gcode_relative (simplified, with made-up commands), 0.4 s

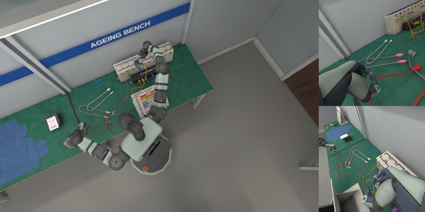R 445 -430 1154, -53 60 -60, 82 19 -54, 10, tips 14 23 91, 14 56 91, 5 37 62, -8 34 55. L 530 184 885, -25 -38 -89, -84 54 1, 0, tips 16 -31 91, 17 -42 92, 6 -38 53, -9 -36 48. Base. Camera -127 74 2523, 17 -25 -95, -79 -62 2

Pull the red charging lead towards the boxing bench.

T1 G91 G1 X0.0 Y0.0 Z0.0 A0.0 B0.0 C0.0 S10.3
T2 G91 G1 X-14.2 Y-20.4 Z50.1 A0.0 B0.0 C0.0 S0.2
